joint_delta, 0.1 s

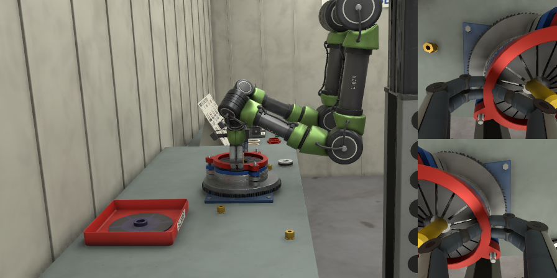R joints -9 0 117 43 -103 114, 439 -86 97, 1 4 -100, 0 -100 -4, 8, tips 0 -15 128, 12 10 130, -12 10 131. L joints -8 0 117 43 -104 114, 440 89 98, 1 -4 -100, 0 -100 4, 8, tips 0 14 128, 12 -11 130, -12 -11 130. Torso joints 673. Base. Camera 301 1611 519, 15 -97 -20, -99 -14 -6

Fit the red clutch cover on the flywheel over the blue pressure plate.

R502496495503507494492t500519488i500484490m500483488 L503497493503508493492t500481487i500517488m500517489 B500500500
